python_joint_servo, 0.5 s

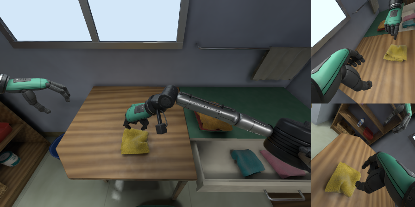R joints 60 29 -73 104 72 -54 -24, 410 82 938, 11 9 -99, 3 99 10, 26, tips 15 19 124, 15 75 126, 6 44 74, -10 40 66, -22 39 60. L joints 39 89 -40 95 133 -60 -55, 445 375 1042, 1 -26 -97, -65 73 -20, 60, tips 15 -9 125, 21 -84 125, 4 -84 125, -13 -84 121, -28 -87 109. Torso joints 317. Base. Head 0 41. Camera 109 0 1376, 71 0 -70, 0 -100 0
right.servo_j([1.051, 0.504, -1.269, 1.811, 1.260, -0.949, -0.417])
right.gripper.move(0.026)
right.move_thumb(0.015, 0.019, 0.124)
right.move_index(0.015, 0.075, 0.126)
right.move_middle(0.006, 0.044, 0.074)
right.move_ring(-0.010, 0.040, 0.066)
right.move_little(-0.022, 0.039, 0.060)
left.servo_j([0.684, 1.553, -0.704, 1.653, 2.328, -1.045, -0.961])
left.gripper.move(0.060)
left.move_thumb(0.015, -0.009, 0.125)
left.move_index(0.021, -0.084, 0.125)
left.move_middle(0.004, -0.084, 0.125)
left.move_ring(-0.013, -0.084, 0.121)
left.move_little(-0.028, -0.087, 0.109)
torso.move(0.317)
base.move(0.000, 0.000, 0.000)
head.move(-0.001, 0.720)

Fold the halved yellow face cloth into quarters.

right.servo_j([0.852, 0.711, -1.120, 1.817, 1.639, -0.798, -0.845])
right.gripper.move(0.030)
right.move_thumb(0.015, 0.016, 0.124)
right.move_index(0.015, 0.078, 0.126)
right.move_middle(0.006, 0.043, 0.074)
right.move_ring(-0.010, 0.041, 0.066)
right.move_little(-0.021, 0.039, 0.059)
left.servo_j([0.684, 1.552, -0.704, 1.653, 2.327, -1.045, -0.960])
left.move_thumb(0.015, -0.010, 0.125)
left.move_little(-0.028, -0.086, 0.109)
